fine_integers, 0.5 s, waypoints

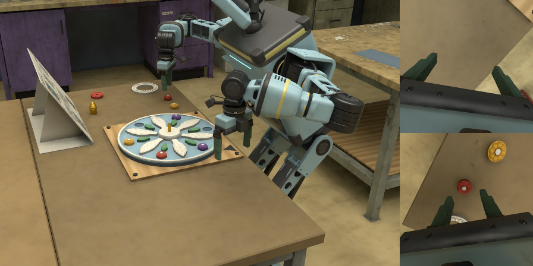R 344 -341 71, 0 -1 -100, 64 77 -1, 53. L 405 407 145, -1 0 -100, -96 -30 1, 110. Base. Camera 1001 1499 835, -36 -81 -46, -92 40 1
34422,-34061,7050,10679,29522,-104,5257,40516,40679,14453,25234,-18613,-120,10965,0,0,0

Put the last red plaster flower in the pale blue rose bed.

34006,-34406,1819,10647,29522,-81,5257,40500,40733,14398,25272,-18623,-162,10965,11,-6,-1
